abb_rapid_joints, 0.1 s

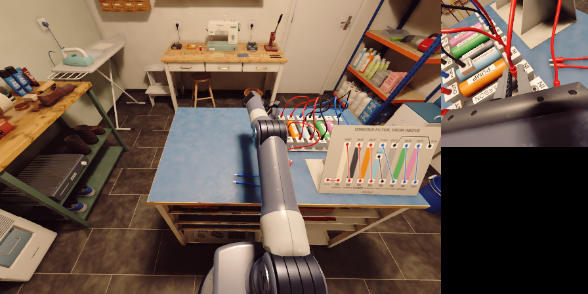R joints -1 79 19 -53 103 -71, 674 -162 119, -30 -78 -54, -94 35 1, 12. Torso joints 517. Base. Camera 21 155 692, 67 1 -74, 2 -100 0
MoveAbsJ [-1.1,79.0,19.4,-53.1,103.3,-71.0], vmax, fine, tool0;
g_MoveTo 12.3;
Set_torso [517.0];
Set_base [0.0,0.0,0.0];

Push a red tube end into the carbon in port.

MoveAbsJ [0.3,76.5,25.8,-53.4,100.3,-69.0], vmax, fine, tool0;
g_MoveTo 0.3;
Set_base [0.0,-0.1,0.0];
